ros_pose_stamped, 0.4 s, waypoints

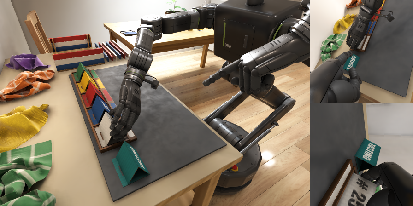R 715 103 786, 73 -2 -68, 2 100 -1, 92, tips 15 -8 124, 21 100 126, 4 98 126, -13 96 122, -28 97 106. L 464 330 949, -6 6 -100, -76 64 9, 0, tips 26 -83 87, 27 -144 97, 5 -40 64, -10 -38 58, -21 -38 54. Base. Camera 812 517 1162, -40 -71 -58, -88 48 2
right_pose: {position: {x: 0.7149, y: 0.1034, z: 0.7862}, orientation: {x: 0.007, y: 0.917, z: -0.011, w: 0.399}}
right_gripper: {position: 0.0917}
right_thumb: {thumb_x: 0.0147, thumb_y: -0.0076, thumb_z: 0.1244}
right_index: {index_x: 0.0205, index_y: 0.1002, index_z: 0.1260}
right_middle: {middle_x: 0.0038, middle_y: 0.0981, middle_z: 0.1258}
right_ring: {ring_x: -0.0129, ring_y: 0.0962, ring_z: 0.1219}
right_little: {little_x: -0.0278, little_y: 0.0966, little_z: 0.1060}
left_pose: {position: {x: 0.4635, y: 0.3303, z: 0.9485}, orientation: {x: 0.420, y: -0.906, z: -0.040, w: 0.017}}
left_gripper: {position: 0.0000}
left_thumb: {thumb_x: 0.0262, thumb_y: -0.0835, thumb_z: 0.0870}
left_index: {index_x: 0.0269, index_y: -0.1437, index_z: 0.0968}
left_middle: {middle_x: 0.0054, middle_y: -0.0403, middle_z: 0.0642}
left_ring: {ring_x: -0.0099, ring_y: -0.0379, ring_z: 0.0583}
left_little: {little_x: -0.0212, little_y: -0.0379, little_z: 0.0542}
base: {forward: 0.0000, left: 0.0000, turn_left: 0.000}

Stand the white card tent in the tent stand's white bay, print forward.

right_pose: {position: {x: 0.7142, y: 0.1040, z: 0.7886}, orientation: {x: 0.007, y: 0.917, z: -0.011, w: 0.400}}
right_gripper: {position: 0.0942}
right_thumb: {thumb_x: 0.0148, thumb_y: -0.0079, thumb_z: 0.1238}
right_index: {index_x: 0.0206, index_y: 0.1034, index_z: 0.1246}
right_middle: {middle_x: 0.0038, middle_y: 0.1011, middle_z: 0.1258}
right_ring: {ring_x: -0.0129, ring_y: 0.0992, ring_z: 0.1219}
right_little: {little_x: -0.0268, little_y: 0.0976, little_z: 0.1055}
left_pose: {position: {x: 0.4635, y: 0.3304, z: 0.9485}, orientation: {x: 0.420, y: -0.906, z: -0.040, w: 0.017}}
left_thumb: {thumb_x: 0.0265, thumb_y: -0.0833, thumb_z: 0.0870}
left_index: {index_x: 0.0270, index_y: -0.1436, index_z: 0.0969}
left_ring: {ring_x: -0.0102, ring_y: -0.0372, ring_z: 0.0591}
left_little: {little_x: -0.0209, little_y: -0.0380, little_z: 0.0541}
base: {forward: -0.0001, left: 0.0001, turn_left: 0.000}
